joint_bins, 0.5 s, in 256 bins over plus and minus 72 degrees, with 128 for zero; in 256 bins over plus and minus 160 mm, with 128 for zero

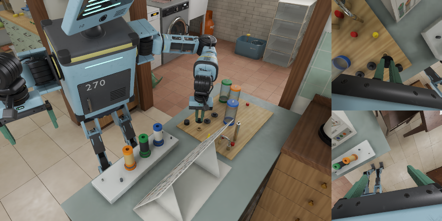R joints 131 65 -83 113 -70 111 -127, 391 -331 1184, 0 0 -100, 0 -100 0, 110. L joints 92 68 -86 118 79 -83 10, 405 339 910, 0 0 -100, -64 -77 0, 14. Torso joints 466. Base. Camera 1023 -263 1650, -65 42 -63, 56 83 -2

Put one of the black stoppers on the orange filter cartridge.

128 128 128 128 128 128 128 255 140 104 133 133 138 113 155 16 128 128 128 128
